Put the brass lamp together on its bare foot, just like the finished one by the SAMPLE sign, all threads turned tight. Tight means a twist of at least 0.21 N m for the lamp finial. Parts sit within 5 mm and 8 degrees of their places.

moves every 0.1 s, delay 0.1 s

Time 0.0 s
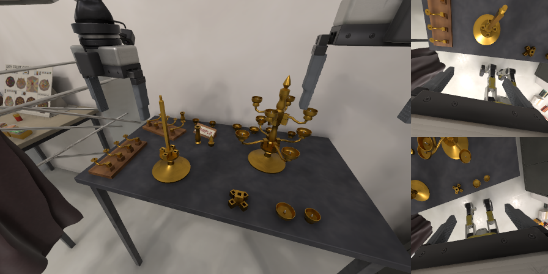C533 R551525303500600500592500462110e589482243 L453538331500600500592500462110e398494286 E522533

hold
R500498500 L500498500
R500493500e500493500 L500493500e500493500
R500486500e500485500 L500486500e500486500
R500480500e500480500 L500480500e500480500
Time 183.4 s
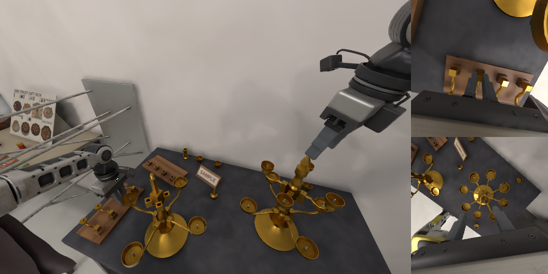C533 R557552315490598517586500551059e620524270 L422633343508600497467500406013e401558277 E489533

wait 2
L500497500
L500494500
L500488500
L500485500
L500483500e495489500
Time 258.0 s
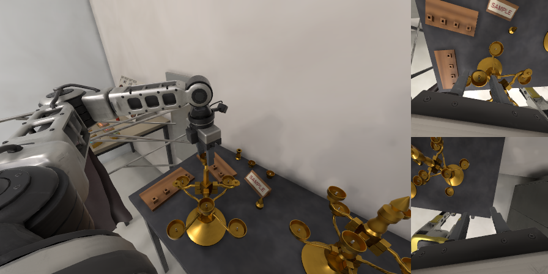C533 R603552233507598518593500463047e603521155 L499584346508600505552500414047e424537333 E542533

L495462489501501498500
L493460485502502497500
L492462484502502496500
L492465484502502496500
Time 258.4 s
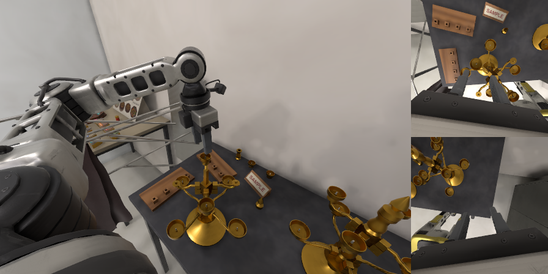C533 R603552233507598518593500463047e604521155 L497567340511599507550501413047e422534332 E542533

L493470485502502496500
L494476487501502497500
L495481490501501498500
L497486493
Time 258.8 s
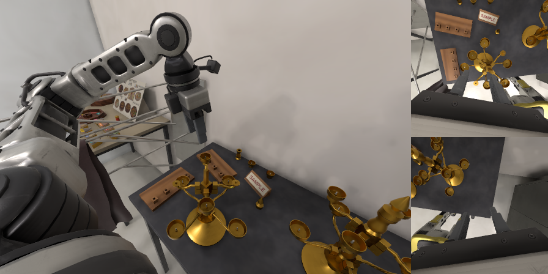C533 R603552233507598518593500463047e604521155 L493555334517598510547500412047e419532330 E542533

L498492496
hold
hold
hold
B500500498
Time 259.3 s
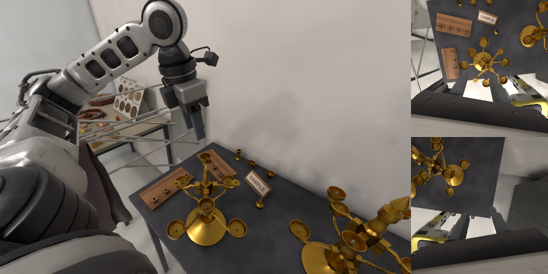C533 R603552233507598518593500463047e603521155 L493552333517598510548501412047e419531330 E542533

B500500493
B500500486
B500500478
L501500500500501500500 B500500471
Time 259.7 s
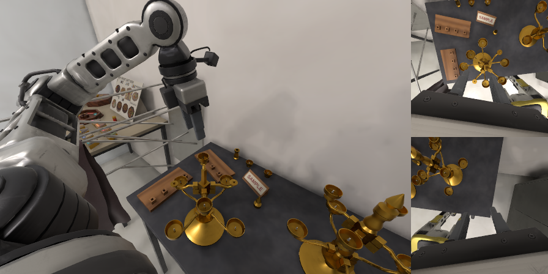C533 R603552233507598518593500463047e604521155 L493552333517598510548500412047e419531330 E542533

R500500499 B500500463
B500500456
L501500499 B500500450
B500500445
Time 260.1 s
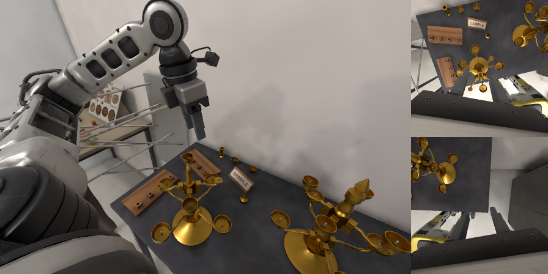C533 R603552233507598518593500463047e602521152 L493552333517598510547500412047e422531332 E542533

B500500439
B500500434
R501500499 B500500430
B500500426
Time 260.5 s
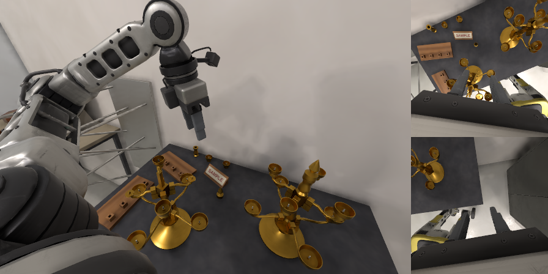C533 R603552233507598519593500463047e603521154 L493552333517598510547500412047e420531330 E542533

B500500423
B500500421
B500500419
B500500418
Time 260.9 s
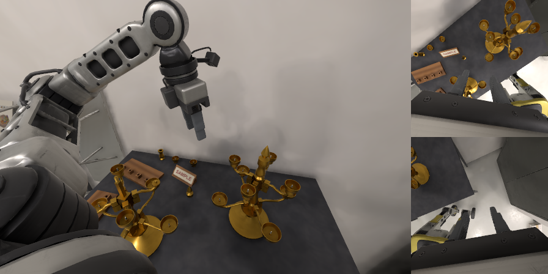C533 R604552233507598519593500463047e603521154 L493552333517598510547500412047e420531330 E542533

L501500500 B500500417
B500500418
L500500500 B500500419
B500500421
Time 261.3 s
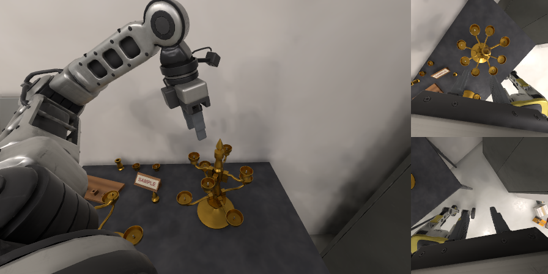C533 R604552233507598519593500463047e603521154 L493552333517598510547500412047e420531330 E542533

B500500424
B500500427
B500500431
B500500435
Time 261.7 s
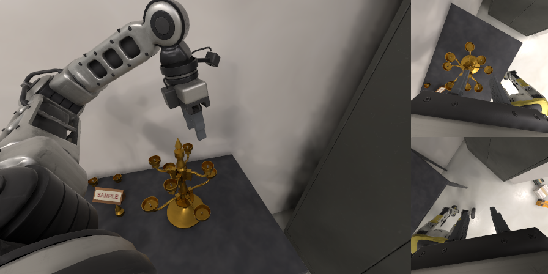C533 R604552233507598519593500463047e603521154 L493552333517598510547500412047e420531330 E542533

B500500440
L499500500 B500500446
B500500452
R499500501 B500500458
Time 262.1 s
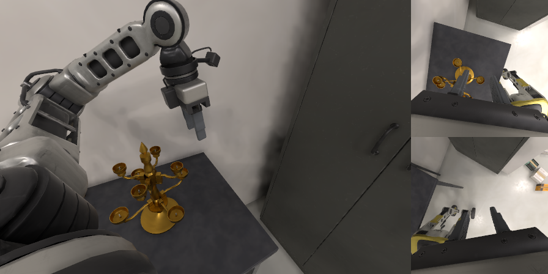C533 R603552233507598519593500463047e603521154 L493552333517598510547501412047e420531330 E542533

B500500465
B500500472
B500500479
L499500500 B500500487
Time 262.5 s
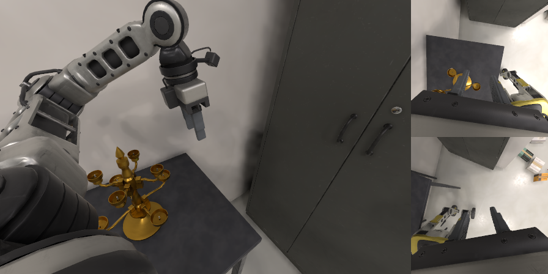C533 R603552233507598519593500463047e603521154 L493552333517598510547501412047e420531331 E542533

R500500501
B494500499
B483500500
B470500500
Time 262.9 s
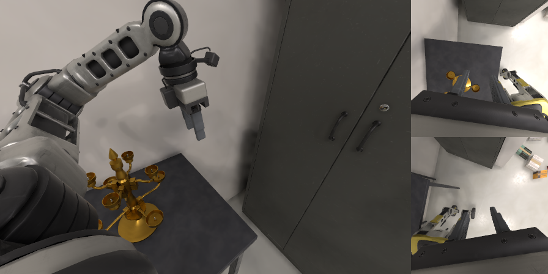C533 R603552233507598518593500463047e603521154 L493552333517598510547500412047e419531330 E542533

B459500500
B449500499
B442500499
B438500500
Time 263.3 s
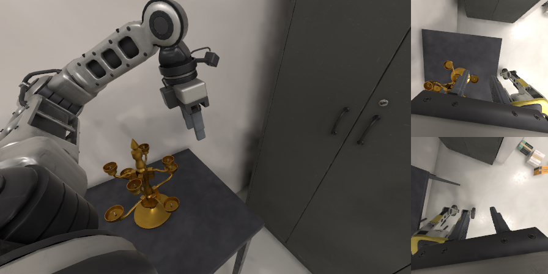C533 R603552233507598518593500463047e601521152 L493552333517598510547500412047e417531327 E542533

B437500500
B439500500
B443500500
B450500500
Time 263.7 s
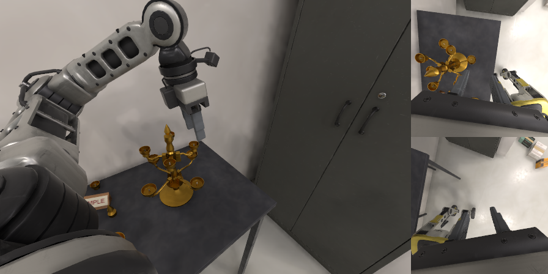C533 R603552233507598518593500463047e604521155 L493552333517598510547501412047e419531330 E542533

B459500499
B470500499
B482500500
B494500502
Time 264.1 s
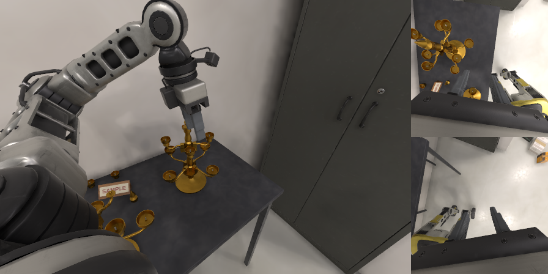C533 R603552233507598519593500463047e604521155 L493552333518598510547501412047e420531331 E542533

B500500509
B501500522
L499500500 B500500536
R499499500 B500500548
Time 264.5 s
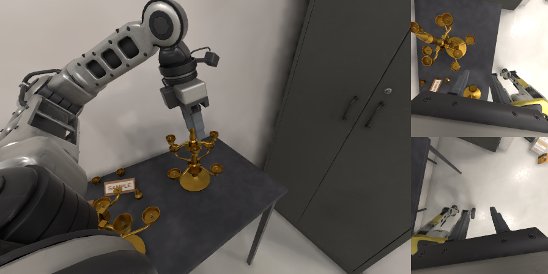C533 R603552233507598518593500463047e603521155 L493552333517598510547501412047e419531330 E542533

R500500501 B500500557
L500500501500499500500 B499500565
L499500500 B499500571
R499499500 B500500574
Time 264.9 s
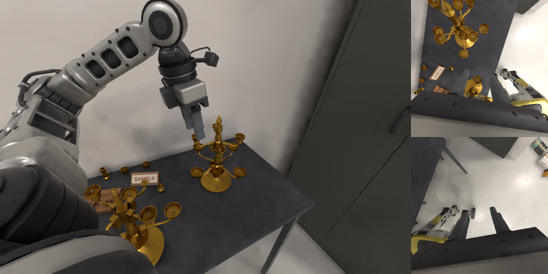C533 R603552233507598518593500463047e605521158 L492552333517598510548501412047e416531328 E542533

B500500573
B500500570
L500500500 B500500565
B500500558
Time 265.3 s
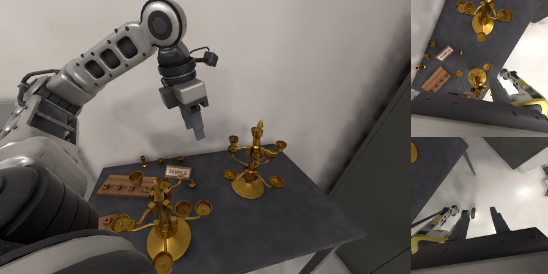C533 R603552233507598518593500463047e604520155 L492552333517598510548500412047e419531330 E542533

B500500547
B500500535
R500501499 L501500500 B500500522
B500500509
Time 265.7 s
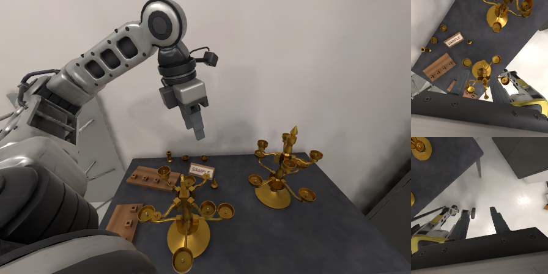C533 R603552233507598518593500463047e604520155 L492552333518598510548500412047e419531330 E542533

R500500499 L501500500500501500500
hold
hold
R500500500 L500500500
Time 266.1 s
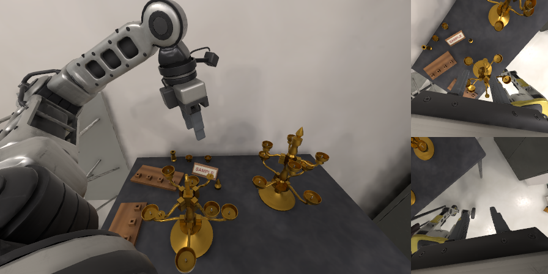C533 R603552233507598518593500463047e603521155 L493552333518598510547500412047e419531330 E542533

hold
hold
L502513513500498500509
L503526527500495499500
L504534536501492499500
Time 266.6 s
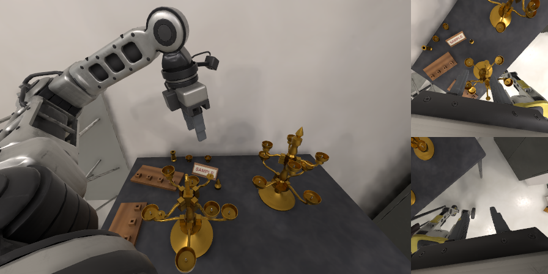C533 R603552233507598519593500463047e603521155 L493556337518598510549500413056e419532330 E542533

L504537539502491498500
L505539540502489498500
L505539540502488498500
L505538540502487498500
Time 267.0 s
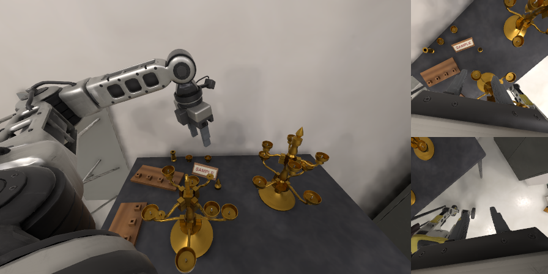C533 R603552233507598518593500463047e604521155 L496572354518597514561500421056e417536329 E542533

L504538541502487498500
L504538541503486498500
L505538541503486498500
L505539540503486498500
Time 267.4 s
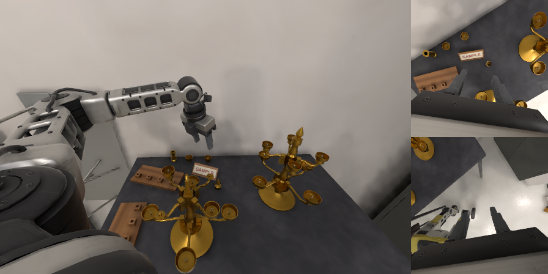C533 R603552233507598518593500463047e604521155 L498588371517596520576500435056e421539331 E542533

L505539540503486498500e518507509
L504538540503487498500e521509509
L504536541503487498500
L504538539502489498500
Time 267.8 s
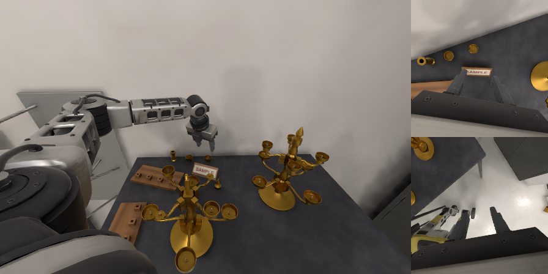C533 R603552233507598518593500463047e603521155 L500605389515595527587500451056e429544335 E542533

L505537537502490499500
L504533532503492499500
L503528526502494499500
L502523519
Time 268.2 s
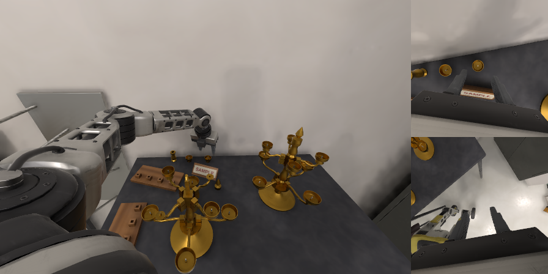C533 R603552233507598518593500463047e603521155 L501621403512594531593500463056e442551338 E542533

L502518512501498500500
L501510506
L501502502501500500500
hold
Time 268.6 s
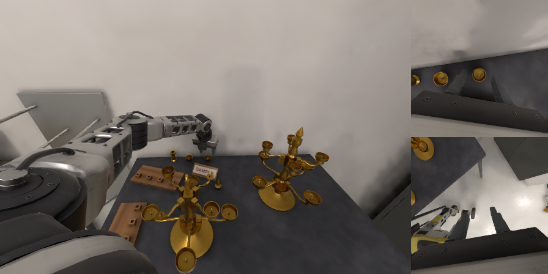C533 R603552233507598518593500463047e603521155 L502627408512594532594500466056e449555339 E542533

hold
hold
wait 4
L501509501
L502517502
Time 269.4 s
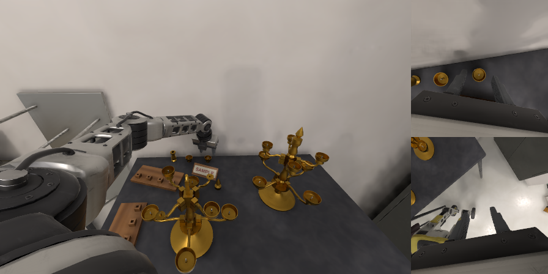C533 R603552233507598518593500463047e604521155 L502627408512594532594500466056e449555339 E542533

L502520501
L501518500
L500514500
L500510500
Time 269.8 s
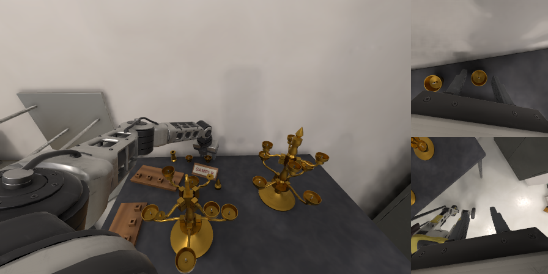C533 R603552233507598518593500463047e604521155 L503636408512594532594500466056e453559338 E542533

L500505500
L500503499
hold
L500500500500500500487
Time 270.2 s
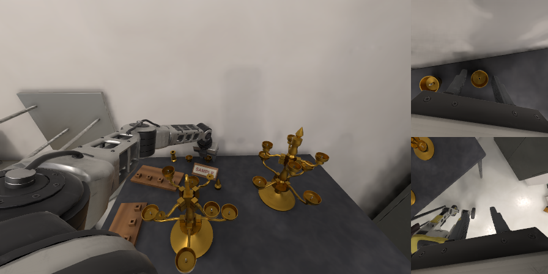C533 R603552233507598518593500463047e603521155 L503638408512594532594500466056e454561338 E542533

hold
hold
hold
L500500500500500500460
L500500500500500500460
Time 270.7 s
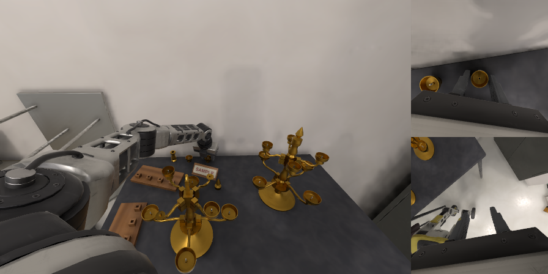C533 R603552233507598518593500463047e603521155 L503638408512594532594500466035e454561338 E542533

L500500500500500500490
L500500500500500500490
L500497500500500500490
L500491500
L500484500e493489503
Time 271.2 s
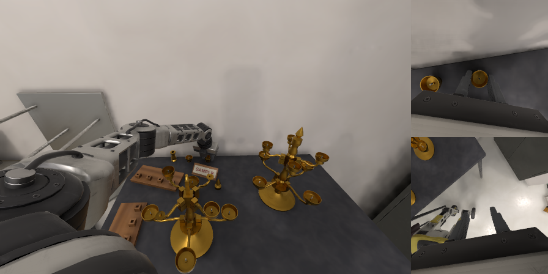C533 R603552233507598518593500463047e603521155 L503637408512594532594500466035e454560338 E542533

L500478500
L500481500
L500490500
hold
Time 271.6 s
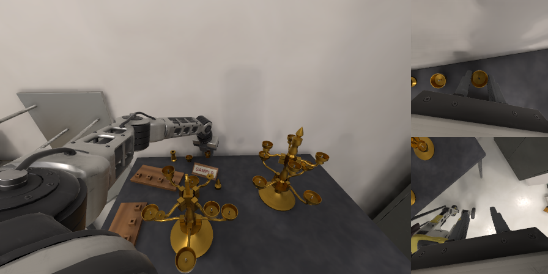C533 R603552233507598518593500463047e604521155 L503629408512594532594500466035e451556339 E542533

hold
hold
L500485491500504500500
L500469482500508500500
L500459475500513500500
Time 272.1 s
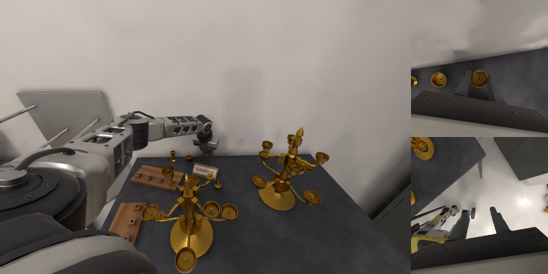C533 R603552233507598518593500463047e603521155 L503624406513594532593500462035e444552339 E542533

L501457470500518500500
L501457467499522500500
L501457466499525500500
L501457466499527500500
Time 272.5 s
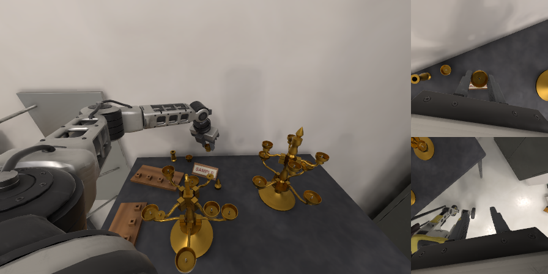C533 R603552233507598518593500463047e603521155 L503608395520594528581500442035e434547337 E542533

L502456466499528500500
L501457464500529500500e483486493
L501459462500530500500e486486494
L501462459499530500500
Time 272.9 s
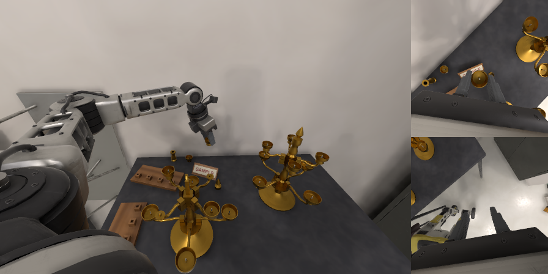C533 R603552233507598518593500463047e603521155 L503587377531594517546501411035e423539332 E542533

L500467456499529501500
L500473452500528500500
L500480449499526500500
L499489447499523500500
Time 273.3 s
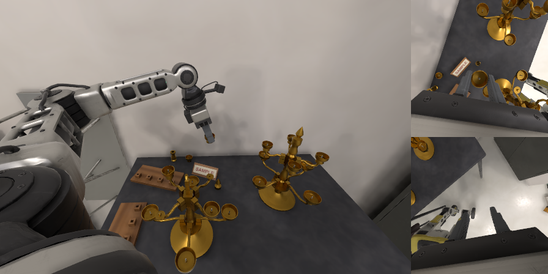C533 R603552233507598518593500463047e603521155 L503575361534594504510501400035e419537330 E542533

L499497449499520500500
L499503454499516500500
L499506462499511500500
L500510474500506500500
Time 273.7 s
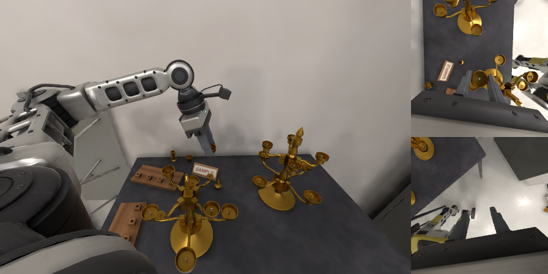C533 R603552233507598518593500463047e604521155 L503572339534594494480501402035e415537328 E542533

L500512484500503500500
L500508492
hold
hold
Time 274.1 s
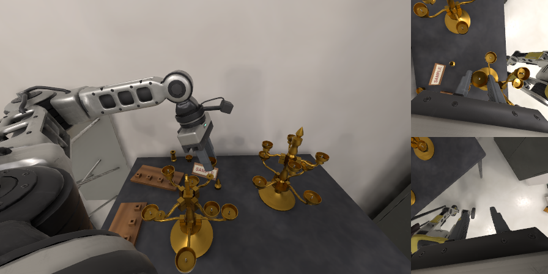C533 R603552233507598518593500463047e604521155 L503576331533594492474500403035e414537327 E542533

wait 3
L500500500
hold
hold
L500507500
L501513499
L501513499
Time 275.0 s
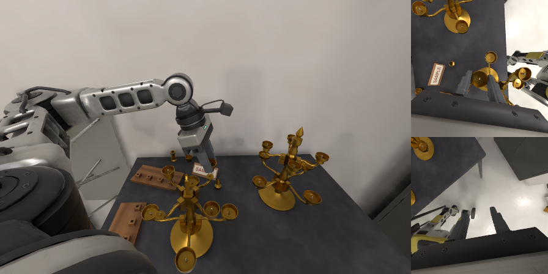C533 R603552233507598518593500463047e603521155 L503578331533594491474500403035e414537327 E542533

L500510500
L500508500500499500500
L500506500
L500505500
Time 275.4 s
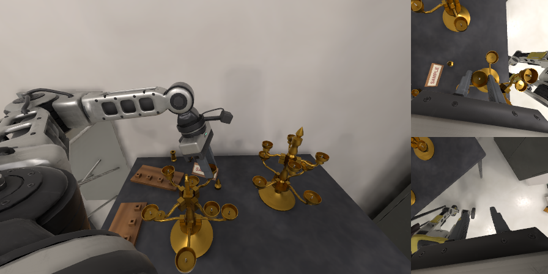C533 R603552233507598518593500463047e603521155 L503583331533594492475500403035e413538326 E542533

L500504500
hold
L500501500
hold
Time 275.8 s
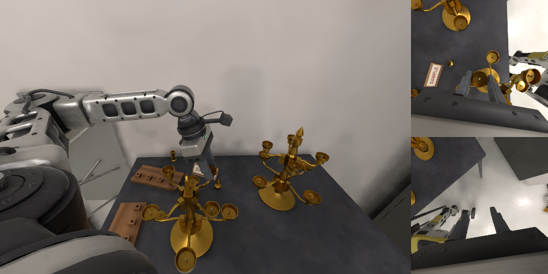C533 R603552233507598518593500463047e603521155 L503584331533594492475500403035e413538326 E542533

hold
L500500500500500500512
hold
hold
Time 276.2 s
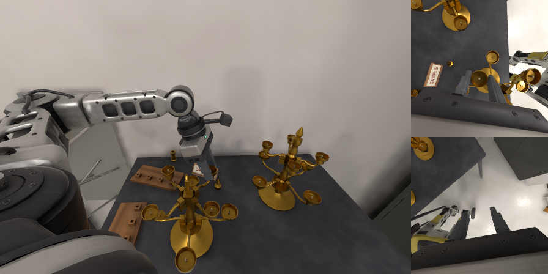C533 R603552233507598518593500463047e604521155 L503584331533594492475500403047e413538326 E542533

hold
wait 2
L495484501
L489470504500499500500
L478473512499495499500
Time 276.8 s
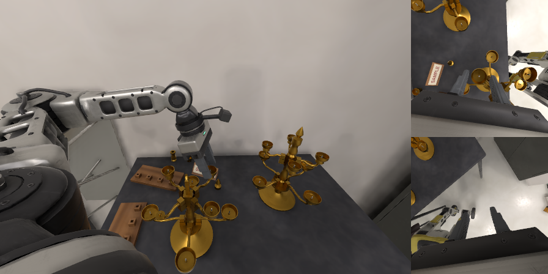C533 R603552233507598518593500463047e603521155 L501579331533594492475500403047e413538326 E542533

L470487521499491498509
L473505531499489497500
L481519538500488497500
L487527542500486497500
